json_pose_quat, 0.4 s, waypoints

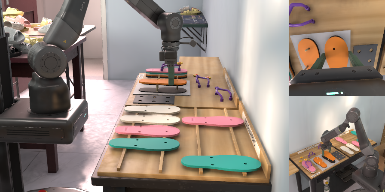R 496 181 62, 3 -1 -100, 0 -100 1, 75. Base. Camera 531 -1320 459, -9 95 -30, 100 9 -1
{"arm": {"position": [0.496, 0.181, 0.062], "rotation": [0.006, 1.000, 0.000, 0.016], "gripper": 0.075}, "base": [0.000, 0.000, 0.000]}

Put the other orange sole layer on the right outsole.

{"arm": {"position": [0.497, 0.181, 0.041], "rotation": [0.005, 1.000, 0.000, 0.016], "gripper": 0.069}}
